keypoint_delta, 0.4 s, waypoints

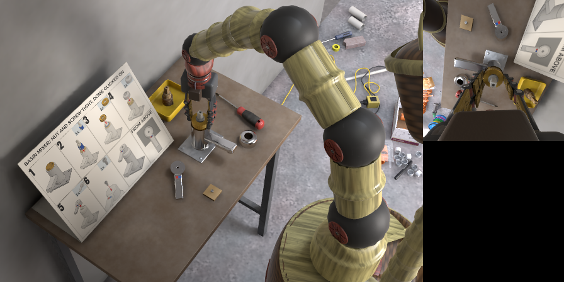R -35 1360 1064, 0 100 0, -96 0 29, 49. Base. Camera 1493, 0 81 58, 100 0 0

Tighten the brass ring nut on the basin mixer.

R499501499455500465549500536 B500500500
